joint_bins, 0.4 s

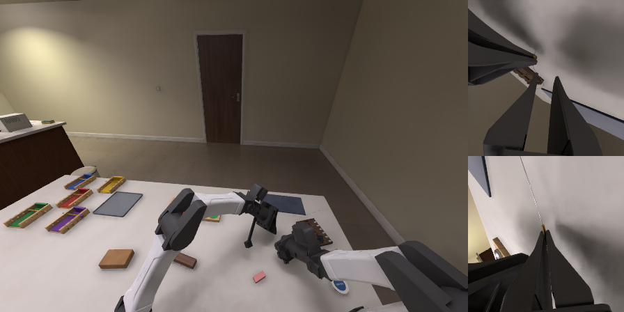R joints 22 -11 162 -20 82 -96, 376 -196 22, 65 40 -65, -55 -34 -76, 3. L joints 45 38 83 17 64 10, 385 -144 44, 12 -74 -67, 74 51 -43, 18. Camera -69 5 672, 87 5 -48, 5 -100 0

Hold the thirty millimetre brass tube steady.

118 131 127 129 121 121 5 128 128 128 128 128 128 61
